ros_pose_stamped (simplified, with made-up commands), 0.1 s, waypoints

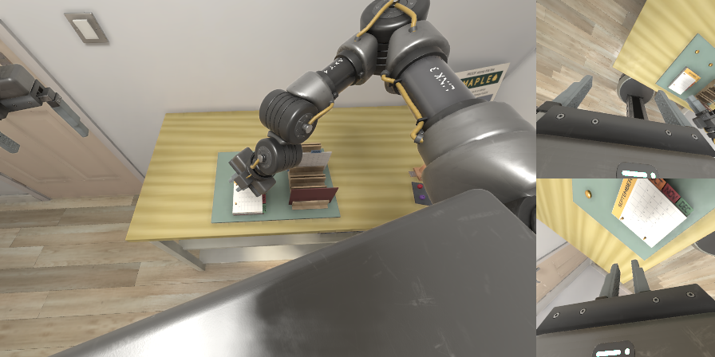R 430 -45 955, 34 43 -84, -77 -38 -51, 21. L 526 277 1161, 0 0 -100, 0 -100 0, 110. Base. Head -20 57. Camera 116 -23 1454, 51 -19 -84, -34 -94 0
right_pose: {position: {x: 0.4298, y: -0.0455, z: 0.9552}, orientation: {x: -0.829, y: 0.479, z: -0.043, w: 0.284}}
right_gripper: {position: 0.0213}
left_pose: {position: {x: 0.5255, y: 0.2775, z: 1.1614}, orientation: {x: 1.000, y: 0.000, z: 0.000, w: 0.000}}
left_gripper: {position: 0.1100}
base: {forward: 0.0000, left: 0.0000, turn_left: 0.000}
head: {pan: -0.351, tilt: 1.002}

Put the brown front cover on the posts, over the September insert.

right_pose: {position: {x: 0.4354, y: -0.0766, z: 0.9419}, orientation: {x: -0.796, y: 0.562, z: -0.081, w: 0.210}}
left_pose: {position: {x: 0.5253, y: 0.2777, z: 1.1606}, orientation: {x: 1.000, y: 0.000, z: 0.000, w: 0.000}}
head: {pan: -0.343, tilt: 1.001}
